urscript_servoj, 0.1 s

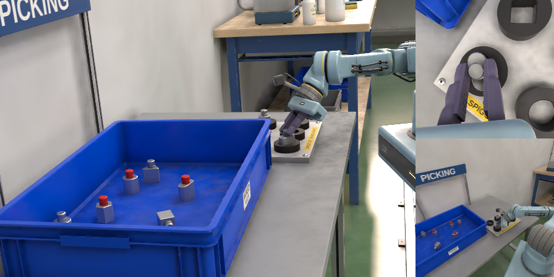R joints 107 101 86 142 87 -60 29, 393 -182 67, 66 30 -69, 41 -91 0, 17. Torso joints 518. Base. Camera 652 1331 542, -4 -95 -30, -99 7 -8
servoj([1.8741, 1.7673, 1.5090, 2.4794, 1.5134, -1.0421, 0.5143])
rq_move(195)
set_torso([0.518])
set_base([0.000, 0.000, 0.0000])

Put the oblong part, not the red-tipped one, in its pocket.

rq_move(131)
set_base([0.000, 0.000, 0.0001])
